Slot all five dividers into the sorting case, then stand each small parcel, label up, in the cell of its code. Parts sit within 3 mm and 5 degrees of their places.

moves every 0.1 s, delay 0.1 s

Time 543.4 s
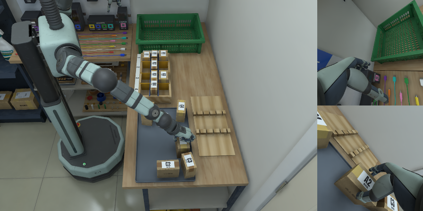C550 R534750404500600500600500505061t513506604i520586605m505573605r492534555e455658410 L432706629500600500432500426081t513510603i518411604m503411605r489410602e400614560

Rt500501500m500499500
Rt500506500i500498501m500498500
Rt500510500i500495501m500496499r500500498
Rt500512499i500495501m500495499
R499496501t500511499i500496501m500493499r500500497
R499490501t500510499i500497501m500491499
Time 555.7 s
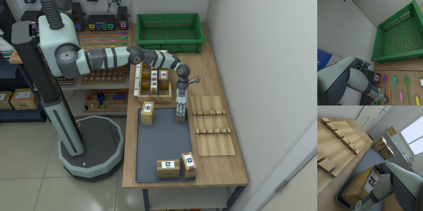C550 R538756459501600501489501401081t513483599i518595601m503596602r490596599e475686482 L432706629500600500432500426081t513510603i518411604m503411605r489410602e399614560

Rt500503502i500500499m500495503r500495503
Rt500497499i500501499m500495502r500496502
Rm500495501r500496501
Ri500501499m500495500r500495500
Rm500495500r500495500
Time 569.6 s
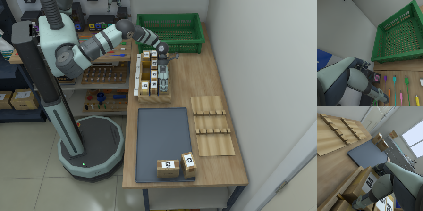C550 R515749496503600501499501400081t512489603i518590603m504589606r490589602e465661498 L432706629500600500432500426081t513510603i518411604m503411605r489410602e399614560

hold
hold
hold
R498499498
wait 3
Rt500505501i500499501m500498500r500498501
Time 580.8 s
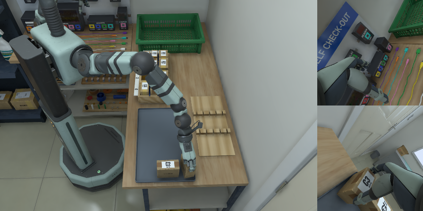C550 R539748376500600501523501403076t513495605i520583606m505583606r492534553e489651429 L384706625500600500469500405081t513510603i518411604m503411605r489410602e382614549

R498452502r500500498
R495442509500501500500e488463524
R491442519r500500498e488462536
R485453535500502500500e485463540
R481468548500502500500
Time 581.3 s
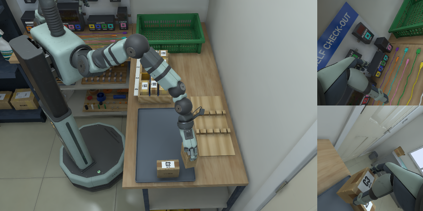C550 R538726380501600501522501402076t513495605i520583605m505583605r492534551e483637438 L384705625500600500469500405081t513510603i518411604m503411605r489410602e382614549

R478483556500503500500r500501498
R477493558500503501500
R476498559500503501500
R476499560500503500500
R476499560r499501499
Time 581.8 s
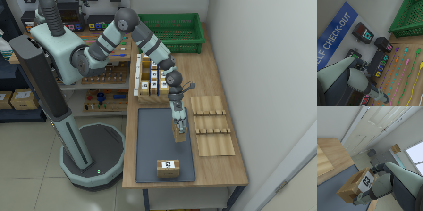C550 R527717408500600501517501402076t513495605i520583605m505583605r492535548e474623456 L384706625500600500469500405081t513510603i518411604m503411605r489410602e382614549

R475499560500502500500
R475499560500503501500
R476499560500503500500
R477499560501503500500
R477498559501503500500
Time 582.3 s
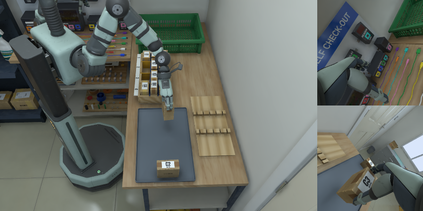C550 R514718443501600500512500401076t513495605i520583605m505583605r491536547e462618476 L384706625500600500469500405081t513510603i518411604m503411605r489410602e382614549

R477498560501503500500
R476499560500503500500
R477500559500503501500
R477500560501503501500
R478499559501503500500e491504516
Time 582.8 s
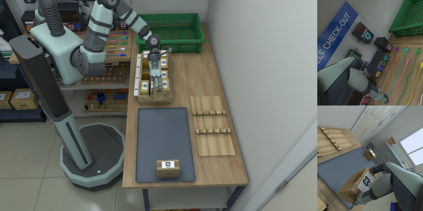C550 R502717474500600500507500400076t513495605i520583605m505583605r491536547e452618489 L383706625500600500469500405081t513510603i518411604m503411605r489410602e382614549

R477499560e493506517
R478500560501502500500e494508520
R478500559501503500500
R479500555501503500500
R480502550501503500500
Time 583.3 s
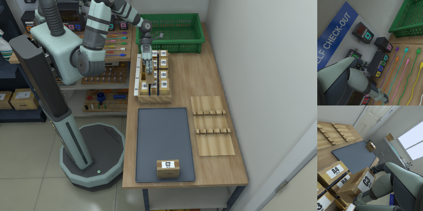C550 R492717503501600501503501400076t513495605i520583605m505583605r491536547e449621497 L383706625500600500469500405081t513510603i518411604m503411605r489410602e382614549

R485507536
R491511522500501501500
R496508509
hold
R500499498501500500500
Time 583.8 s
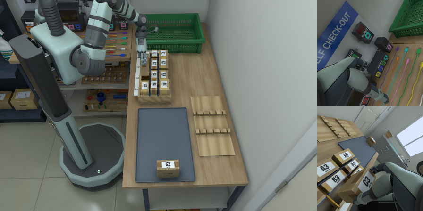C550 R485721520500600500500500400076t513495605i520583605m505583605r491536547e448626505 L383706625500600500469500405081t513510603i518411604m503411605r489410602e382614549

R500499498
R500500498
R500506499502500500500
R501513499503500500500
R500520498
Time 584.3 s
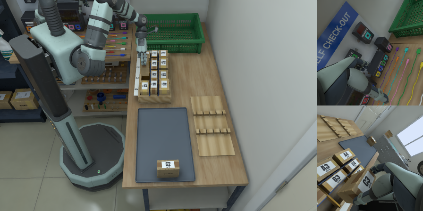C550 R485722520500600503500503400076t513495605i520583605m505583605r491536547e451627505 L383706625500600500469500405081t513510603i518411604m503411605r489410602e382614549

R500525498
R500525499
R500522499501500500500
R499520499
R499521498
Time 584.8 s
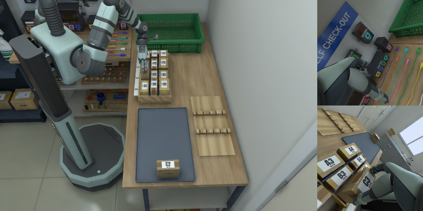C550 R486733520500600504500504400076t513495605i520583605m505583605r491536547e456632507 L384706625500600500469500405081t513510603i518411604m503411605r489410602e382614549

R499525499
R500528499
R500524499
R500515499
R499507499
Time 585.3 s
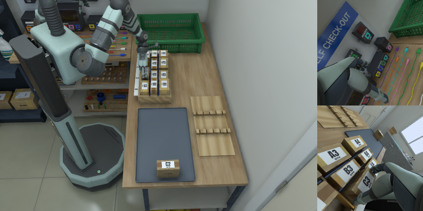C550 R486747520500600504499504400076t513495605i520583605m505583605r491536547e461640512 L384706625500600500469500405081t513510603i518411604m503411605r489410602e382614549

hold
hold
hold
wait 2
R500499498
R501499497
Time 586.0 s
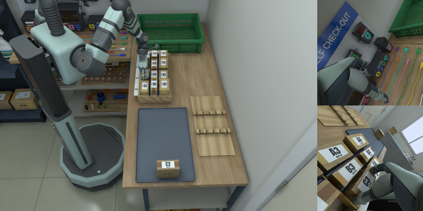C550 R485749520500600504499504400076t513495605i520583605m505583605r491536547e462642512 L383706625500600500469500405081t513510603i518411604m503411605r489410602e382614549

hold
hold
hold
Rt500506501i499497501m500497500
Rt501500500i500499500m500499500
Rt500499500i500501500m500501500
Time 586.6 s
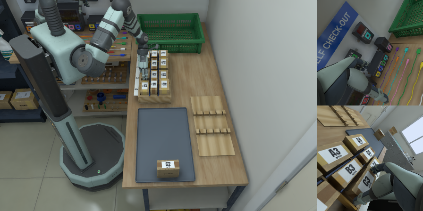C550 R486748520500600504499504400077t513494605i520584605m505583605r491536547e462641512 L383706625500600500469500405081t513510603i518411604m503411605r489410602e382614549

hold
Rt499500500i500501500m500501500
Ri500501500m500501500
Rt500498499i500503500m500504500
Rm500503500
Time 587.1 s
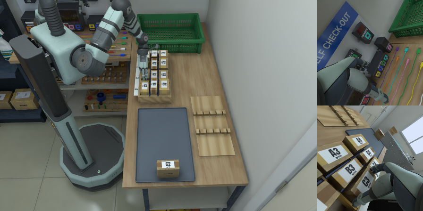C550 R486748520500600504499504400081t513492604i520586605m505585605r491536547e462641512 L383706625500600500469500405081t513510603i518411604m503411605r489410602e382614549

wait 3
Rt500501500
hold
hold
Rm500501500r500499502
Rt500499500r500499504
Rr500499504
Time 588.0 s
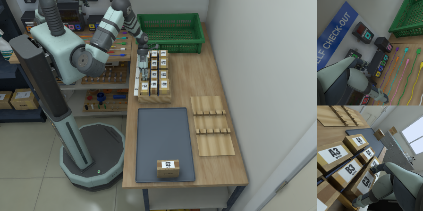C550 R486748520500600504499504400081t513492603i520588605m505588605r491535548e462641512 L383706625500600500469500405081t513510603i518411604m503411605r489410602e382614549

Rr501499504
hold
Rr500500502
Rm500501500
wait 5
Rm500502500
hold
hold
Rm500502499
hold
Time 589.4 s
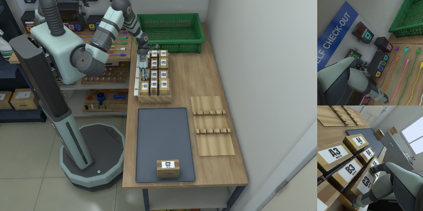C550 R486748520500600504499504400081t513490603i520588605m505588606r491534553e462641512 L383706625500600500469500405081t513510603i518411604m503411605r489410602e382614549

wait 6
Rm500501500
hold
hold
hold
hold
hold
Rm500501501
hold
hold
Rm500502500
hold
hold
Rm500502499
R500497499
R500490499
R499485499m500500499
R499483498m500499500r500500501
R500486499r500500502
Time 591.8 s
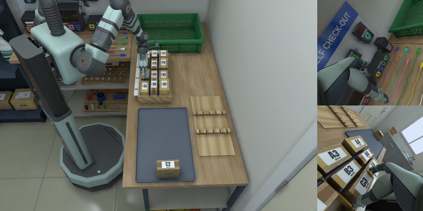C550 R486745520500600504500504400081t513490603i520588605m505590605r491534553e461639511 L384706625500600500469500405081t513510603i518411604m503411605r489410602e382614549

R500493499
hold
hold
hold
R501495492t500506501i500497500m500498500
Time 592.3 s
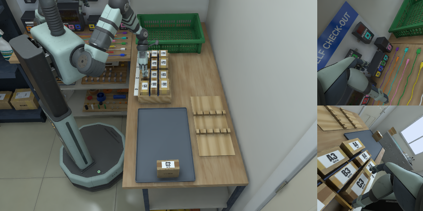C550 R486742520500600504499504400081t513490603i520588605m505589605r491534555e460637510 L384706625500600500469500405081t513510603i518411604m503411605r489410602e382614549

R503492482t500509501i500494500m500494500
R506493466500500500500t500509501i500491500m500491500
R509497453t500507500i500494500m500489500
R511498443499499500500t500506500i500494500m500495500e509488479
R512499438i500495500m500495500e509489478
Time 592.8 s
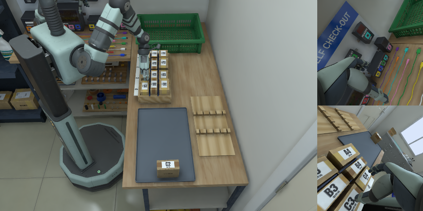C550 R490739502500600504500504400064t513502604i520578605m505578605r491534555e463631501 L383706625500600500469500405081t513510603i518411604m503411605r489410602e382614549

R512499436t500504500i500497500m500498500
R512499436t500509500i500496500m500495500r500500499
R512499436t500501500i500499500m500498500r500499500
R512500436499499500500
R512500436
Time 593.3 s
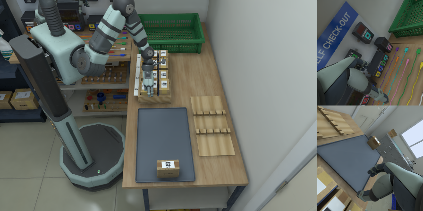C550 R496739468500600503501503400055t513507604i520574605m505574605r491534555e470627487 L384706625500600500469500405081t513510603i518411604m503411605r489410602e382614549

R511499437
R511499437
R512499438499499500500t500499500
R512500437
R512499438
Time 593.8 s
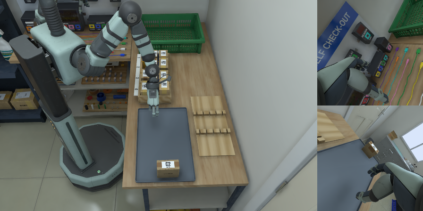C550 R503739436500600502502502400057t513505604i520574605m505574605r491533555e478627469 L384706625500600500469500405081t513510603i518411604m503411605r489410602e382614549

R512499438
R512499437
R511500437499499499500
R511500437
R512499437
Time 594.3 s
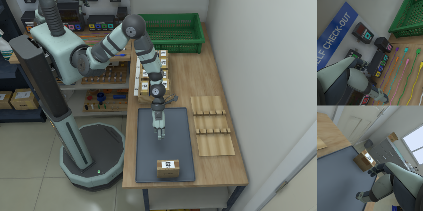C550 R509740406500600502503502400057t513505604i520574605m505574605r491533555e481630454 L384706625500600500469500405081t513510603i518411604m503411605r489410602e382614549

R512500439e509517477
R511506442e513522479
R509512448
R506516462
R503516476
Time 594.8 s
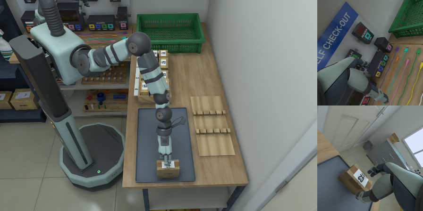C550 R515743376500600501503501400057t513505604i520574605m505574605r491533555e486639439 L384706625500600500469500405081t513510603i518411604m503411605r489410602e382614549

R500509489
hold
R499499501
hold
R499500500500499500500
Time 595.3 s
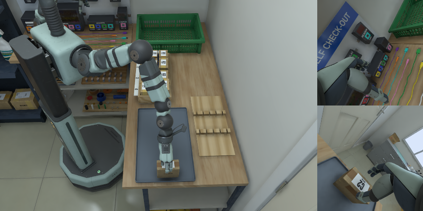C550 R516747372500600501503501400057t513505604i520574605m505574605r491533555e488645435 L384706625500600500469500405081t513510603i518411604m503411605r489410602e382614549

R499505501
R499510501
R499513501
R499513501
R499509500
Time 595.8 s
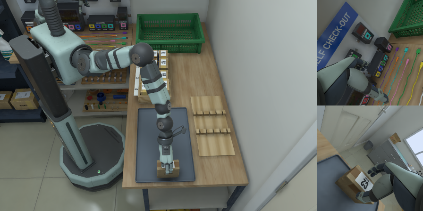C550 R516751372500600501504501400057t513505604i520574605m505574605r491533555e489647434 L384706625500600500469500405081t513510603i518411604m503411605r489410602e382614549

hold
R498499500500500499500
hold
hold
hold
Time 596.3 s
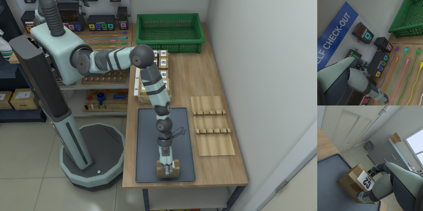C550 R516753372501600501504501400057t513505604i520574605m505574605r491533555e489649433 L384706625500600500469500405081t513510603i518411604m503411605r489410602e382614549

hold
hold
R498499501
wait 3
Rt500504500i500496500m500496500
Rt500506500i500494500m500495500
Ri500494500m500495500
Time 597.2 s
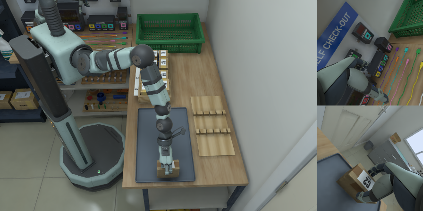C550 R516753372501600501504501400054t513506604i520572605m505573605r491533555e489649433 L384706625500600500469500405081t513510603i518411604m503411605r489410602e382614549

Rt500505500i500494500m500495500
Rt500505500i500495500m500495500
Rt500499500i500500501m500495500
Rt500501500i500499500m501500500
Rt500506500i500498500m500499500r500501499
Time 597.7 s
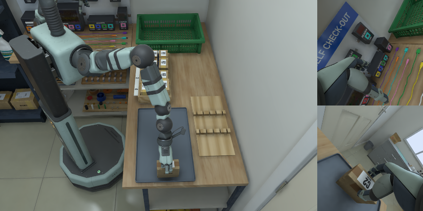C550 R516753372501600501504501400046t513509604i520567606m505567605r491533555e489649433 L384706625500600500469500405081t513510603i518411604m503411605r489410602e382614549

Rt500512499i500495499m500497499r500500498
Rt500513499m500495499r500500497
R499495500i499494500
R499487500t501512499i499493500m500493499r500500498
R499472501i499493499r500500498
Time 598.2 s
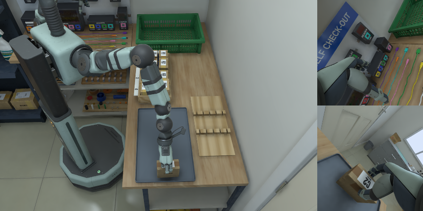C550 R516751372501600501504501400042t513512605i520567606m506567605r491534552e489647434 L384706625500600500469500405081t513510603i518411604m503411605r489410602e382614549

R499454502500499500500r500500498
R500443509500493500500
R502440519500485500500m499495499r500501498e481462536
R505449531500476500500
R508464541500468500500e481474536
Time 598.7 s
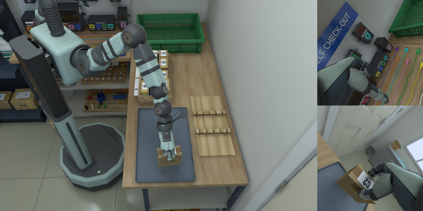C550 R517727378501600501519501402042t513511605i520566605m505566605r491534550e482633443 L384706625500600500469500405081t513510603i518411604m503411605r489410602e382614549

R508481546500464500500r500501498e484481530
R507493548500462501500e488487522
R506498548500461500500e492492518
R505499549501461500500e491493512
R503499549501462500500e493495509
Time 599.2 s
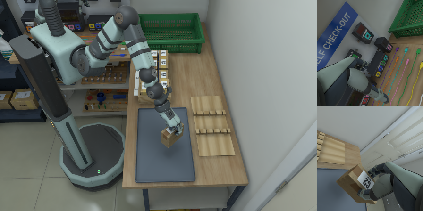C550 R521720402500600500575500434042t513511605i520566605m505566605r491535547e474623458 L384706625500600500469500405081t513510603i518411604m503411605r489410602e382614549

R502499550501462500500e495496507
R500499549500462500500e496497503
R499499549500461500500e499500504
R498499549500461500500e500501502
R497499548500461500500e500500499
